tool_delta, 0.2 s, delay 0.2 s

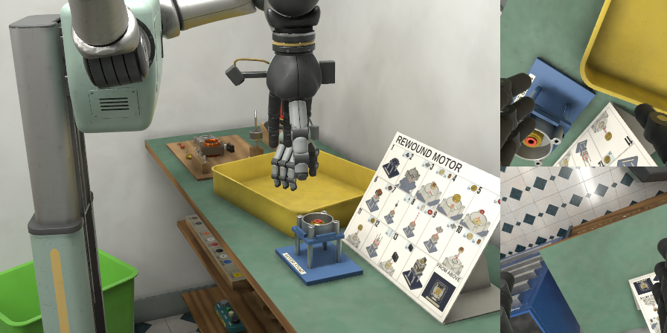R 56 300 938, 0 100 0, -7 0 100, 126, tips 0 -75 145, 23 74 147, 0 74 147, -23 74 147. L 103 555 1537, 0 100 -3, 64 2 77, 93, tips 0 57 145, 23 -55 146, 0 -53 147, -23 -53 147. Base. Camera 1528, -1 32 95, 100 3 0

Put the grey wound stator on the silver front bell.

R500500500500500500500 L592570492499501510496t500498499i500504500m500502500r500502500 B500500500
